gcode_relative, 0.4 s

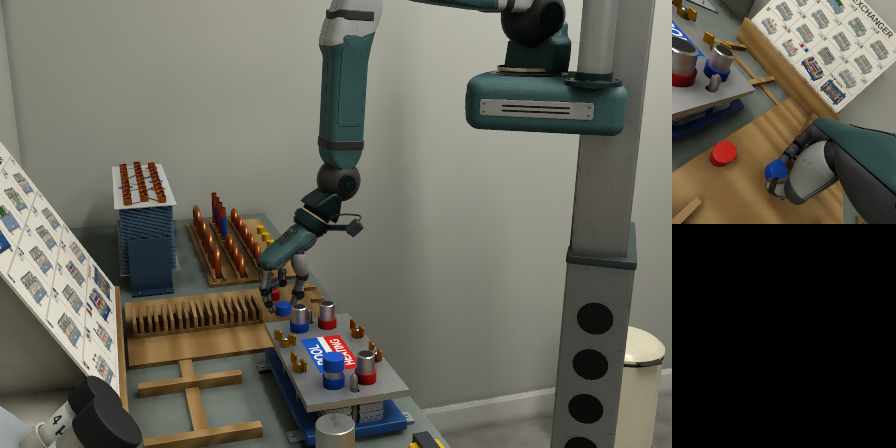R 411 363 36, 0 0 -100, 71 70 0, 12, tips 15 28 124, 15 65 125, 7 44 64. Base. Camera -93 1444 526, 34 -90 -28, -94 -35 0

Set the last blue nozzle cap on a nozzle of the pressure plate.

G91 G1 X-35.4 Y53.5 Z69.8 A0.0 B-0.2 C6.8 S0.0
